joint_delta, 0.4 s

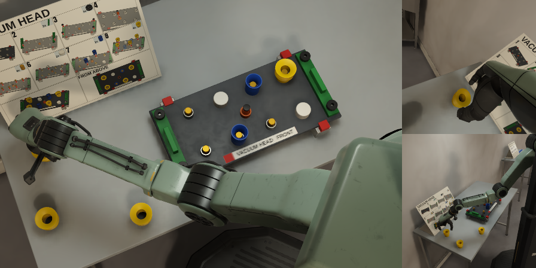R joints -91 31 54 -12 -49 20, 84 697 918, 0 -1 -100, 25 97 -1, 49, tips 19 9 149, 20 103 150, 8 52 89, -13 49 80. Torso joints 837. Base. Camera -149 164 2245, 30 13 -94, 41 -91 1

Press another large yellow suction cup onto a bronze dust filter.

R501500489500512499493t500506500i499495500m500500500r500500500 B500500500
